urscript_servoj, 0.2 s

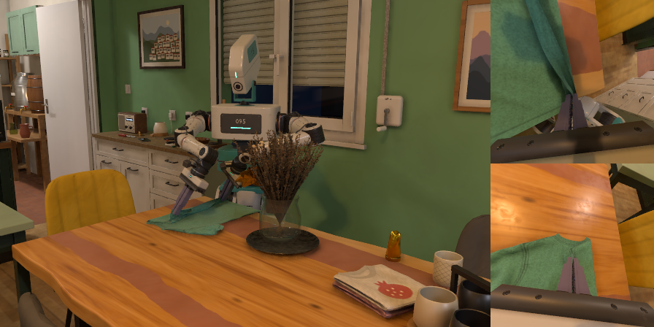R joints 82 -3 -89 42 -126 95 -101, 642 -130 810, 23 -47 -85, -59 -77 26, 3. L joints 89 28 -106 106 -68 52 -146, 335 -30 790, -28 -46 -84, -45 -71 54, 4. Torso joints 278. Base. Camera 2194 561 1342, -95 -25 -20, -25 97 0
servoj([1.4319, -0.0499, -1.5595, 0.7250, -2.1970, 1.6526, -1.7671]) # right
rq_move(249) # right
servoj([1.5477, 0.4826, -1.8498, 1.8431, -1.1889, 0.9161, -2.5486]) # left
rq_move(247) # left
set_torso([0.278])
set_base([0.000, 0.000, 0.0000])

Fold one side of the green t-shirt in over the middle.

servoj([1.4541, 0.0874, -1.5175, 0.9558, -2.1747, 1.6770, -1.6810]) # right
rq_move(255) # right
servoj([1.5983, 0.4442, -1.8780, 1.8602, -1.2093, 0.9135, -2.4786]) # left
rq_move(243) # left
set_base([0.000, 0.000, -0.0003])
